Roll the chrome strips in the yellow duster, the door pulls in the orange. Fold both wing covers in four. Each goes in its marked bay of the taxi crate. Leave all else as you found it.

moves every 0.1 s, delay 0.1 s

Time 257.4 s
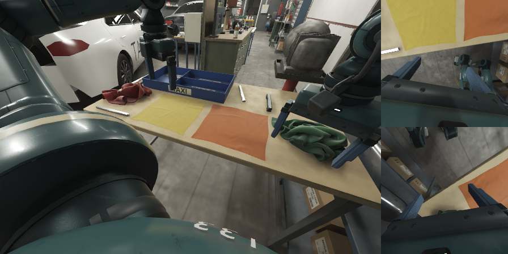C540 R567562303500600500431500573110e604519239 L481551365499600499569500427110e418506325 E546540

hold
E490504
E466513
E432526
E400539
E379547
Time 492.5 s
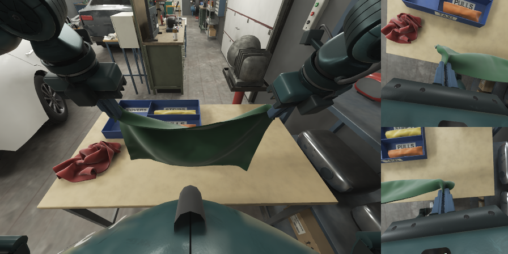C545 R556558319500591541599494513004e626528275 L458559319500597524600500500004e388529289 E500545

hold
hold
hold
hold
hold
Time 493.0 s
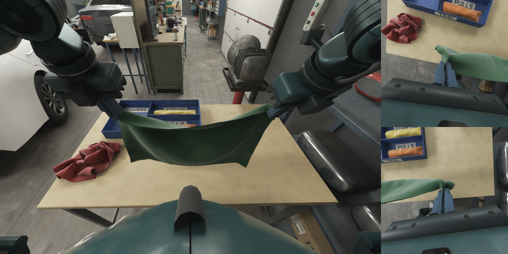C545 R556558319500591541599494513004e626528276 L458559319500597524600500500004e388529289 E500545

hold
hold
hold
hold
hold
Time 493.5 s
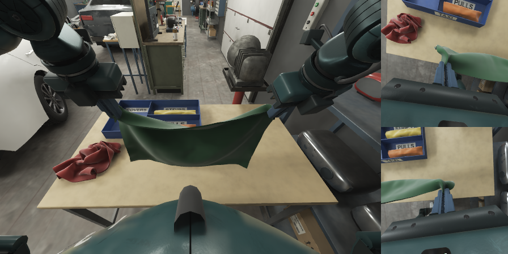C545 R556558319500591541599494513004e626528275 L458559319500597524600500500004e388529289 E500545

hold
hold
hold
hold
hold
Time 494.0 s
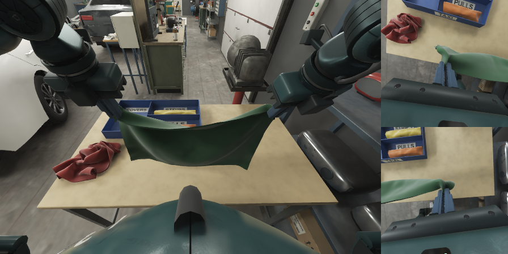C545 R556558319500591541599494513004e626528275 L458559319500597524600500500004e388529289 E500545

hold
hold
hold
hold
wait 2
B493500501
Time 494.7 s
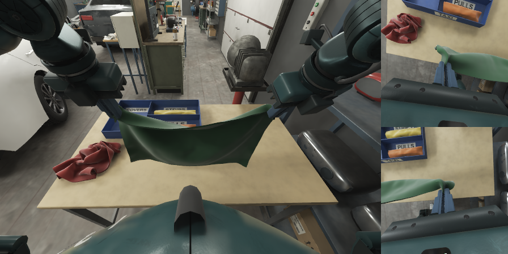C545 R556558319500591541599494513004e626528275 L458559319500597524600500500004e388529289 E500545

B478500502
B464500503
B457500503
B461501503
B474501502
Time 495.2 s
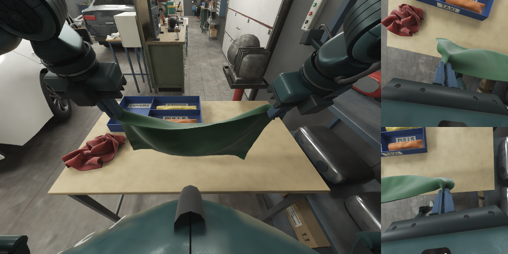C545 R556558319500591541599494513004e626528276 L458559319500597524600500500004e388529290 E500545

hold
hold
hold
hold
hold
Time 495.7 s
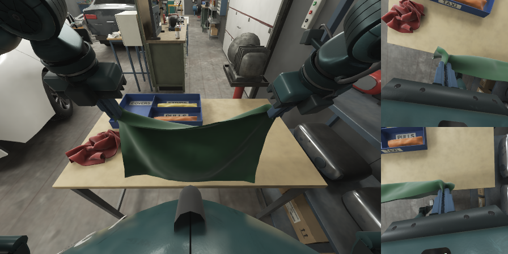C545 R556558319500591541599495513004e626528275 L458559319500597524600500500004e388529288 E500545

hold
R500500500
L500500501
hold
hold
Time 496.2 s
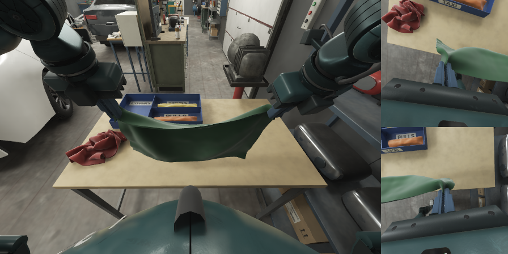C545 R556558319500591541599495513004e626528275 L458559319501597524600499500004e388529289 E500545

hold
R501503496498500500500 L500503496498500500500
R501506490496500500500 L501506490497500500500
R502510483494500500500 L501510484495500500500
R502513478492501500500 L502513479492500500500
